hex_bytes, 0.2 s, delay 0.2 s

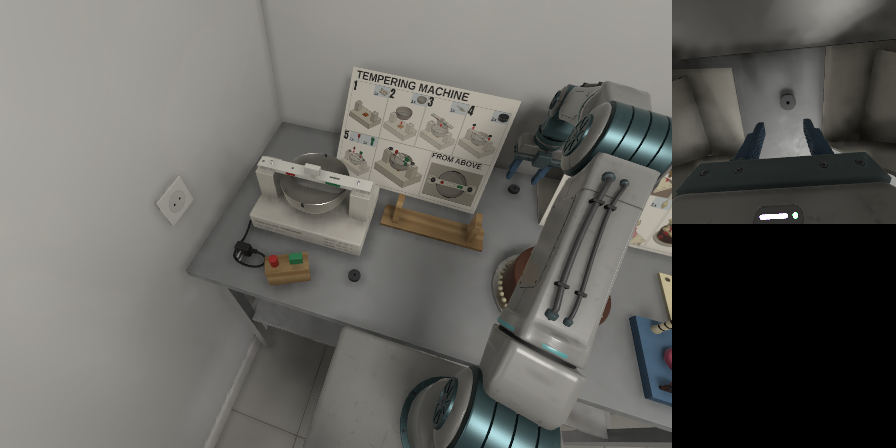R 507 638 591, 0 100 0, 95 0 -30, 54. Base. Camera 719, 0 83 56, 100 0 0

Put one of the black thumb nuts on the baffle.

82380681D800800800817800800800
